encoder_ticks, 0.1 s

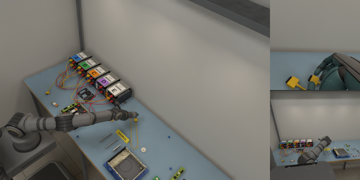R joints 58 67 48 70 120 -16 -126, 648 -258 46, 36 33 -87, 74 -67 4, 9, tips 14 24 90, 14 55 92, 5 36 62. Torso joints 564. Base. Camera -51 -797 1203, 55 43 -72, 69 -72 10
2709,2806,2593,2845,3415,1864,610,9,14,24,90,14,55,92,5,36,62,564,0,0,2048

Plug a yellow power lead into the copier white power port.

2638,2830,2523,2810,3391,1901,685,9,15,25,90,15,56,91,5,36,62,564,0,0,2048
